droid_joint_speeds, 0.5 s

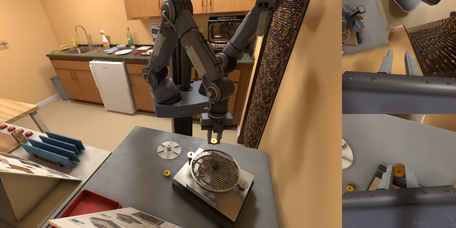R joints -41 49 -26 95 1 47 37, 466 -40 90, 0 0 -100, 28 96 0, 24. L joints 25 14 73 77 -29 113 79, 354 159 453, 0 0 -100, -61 79 0, 24. Torso joints 570. Base. Camera 884 -286 539, -82 15 -56, 22 97 -6

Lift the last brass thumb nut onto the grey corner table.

[-0.04, 0.31, -0.14, 0.09, 0.38, -0.33, 0.82, 1.00, 0.00, 0.00, 0.00, 0.00, 0.00, 0.00, 0.00, 0.78, 0.000, 0.000, 0.000, 0.000]
